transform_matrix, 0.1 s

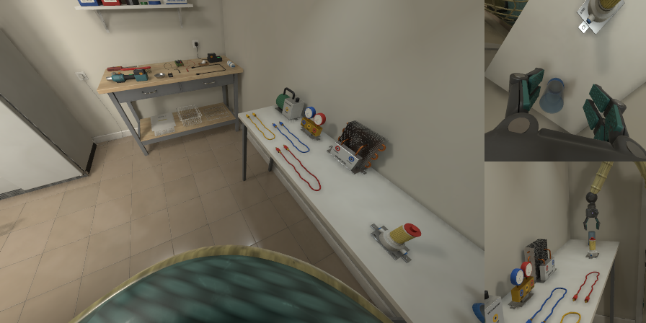R 346 -626 1005, 2 0 -100, 90 -43 1, 82. Camera 128 19 1506, 67 17 -72, 25 -97 0
matrix: 0.429 0.903 0.016 0.346 0.903 -0.429 0.005 -0.626 0.011 0.013 -1.000 1.005; gripper: 0.082

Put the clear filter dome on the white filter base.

matrix: 0.341 0.940 0.010 0.320 0.940 -0.341 -0.004 -0.660 0.000 0.011 -1.000 1.001
